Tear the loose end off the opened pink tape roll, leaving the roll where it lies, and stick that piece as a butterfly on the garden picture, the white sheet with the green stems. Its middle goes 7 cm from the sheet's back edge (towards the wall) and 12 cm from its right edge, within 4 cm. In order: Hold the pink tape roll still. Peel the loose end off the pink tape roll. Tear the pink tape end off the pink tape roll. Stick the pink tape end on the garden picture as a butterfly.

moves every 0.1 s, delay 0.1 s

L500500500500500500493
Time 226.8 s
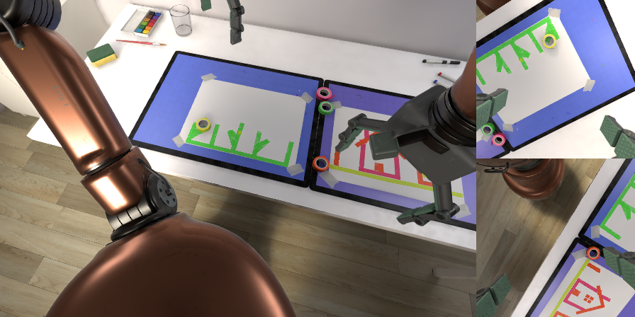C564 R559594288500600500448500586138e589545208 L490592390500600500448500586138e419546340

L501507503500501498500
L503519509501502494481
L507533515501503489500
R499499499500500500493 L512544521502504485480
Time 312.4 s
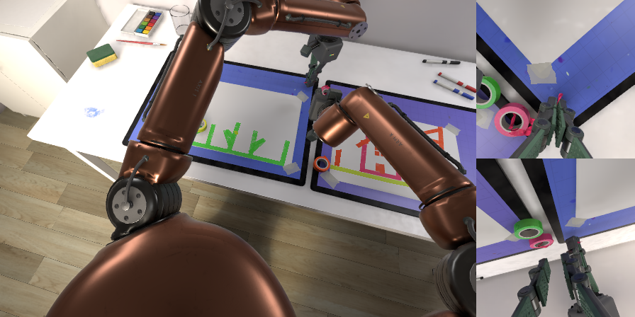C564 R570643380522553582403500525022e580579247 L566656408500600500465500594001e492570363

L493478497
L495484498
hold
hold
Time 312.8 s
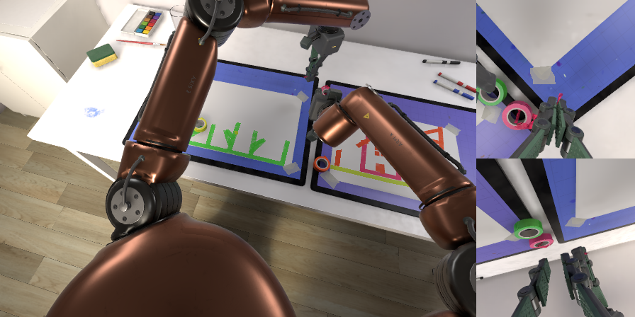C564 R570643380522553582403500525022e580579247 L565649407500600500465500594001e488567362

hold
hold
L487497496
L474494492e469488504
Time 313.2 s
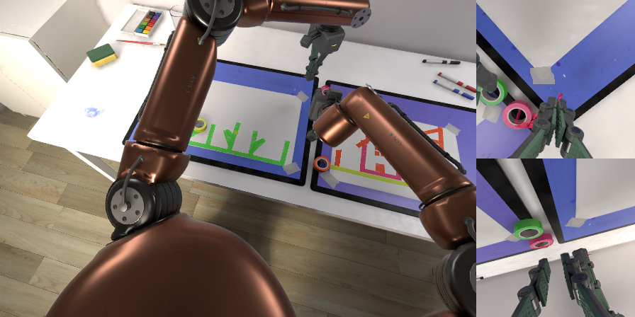C564 R570643380522553582403500525022e580579247 L564648407500600500465500594001e488567362

L458493485e448487508
L450493479e435494510
L446497473500500500500e430499509
L446501469e431504506
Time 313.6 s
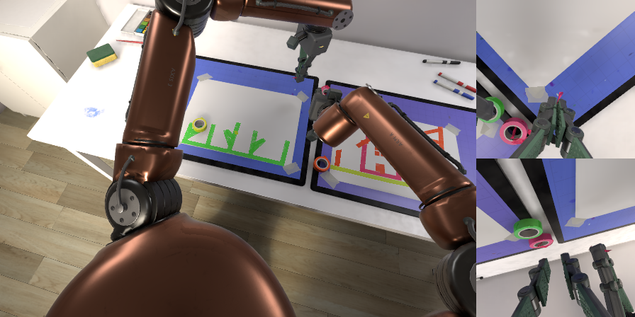C564 R570643380522553582403500525022e580579247 L550646401500600500465500594001e466563366

L448508466e436511504
L451514466e441518503
L460520472
L471523480
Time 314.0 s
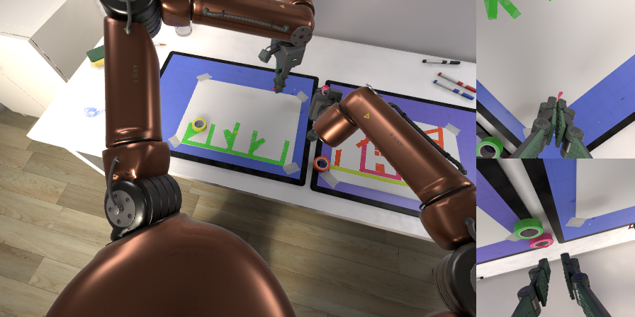C564 R570643380522553582403500525022e580579247 L531649389501600501465500594001e443568367

L484520488
L492516494
L498513498
L499511500500500500510
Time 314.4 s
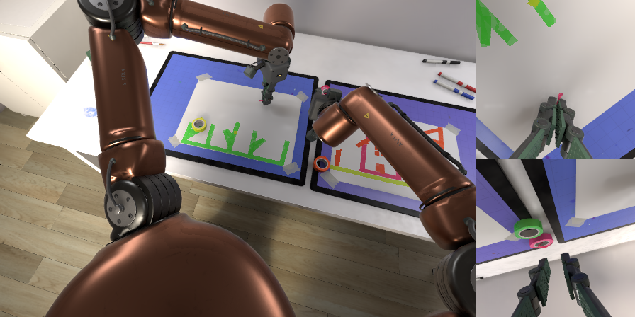C564 R570643380522553582403500525022e580579247 L525656385500600500465500594001e439571367

L500507500500500500508
L500502500500500500519
L500499499
L500498499500500500516
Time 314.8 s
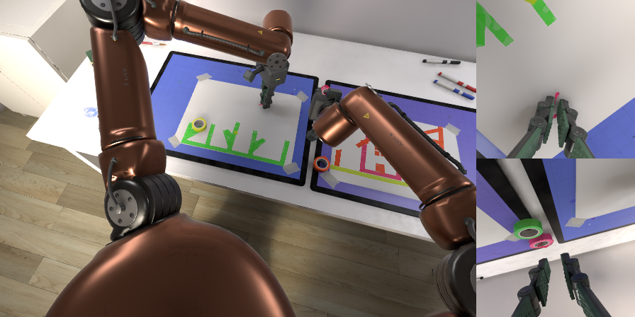C564 R570643380522553582403500525022e580579247 L525659385500600500465500594016e440571367

hold
hold
L500499500
L500498500
L500494500
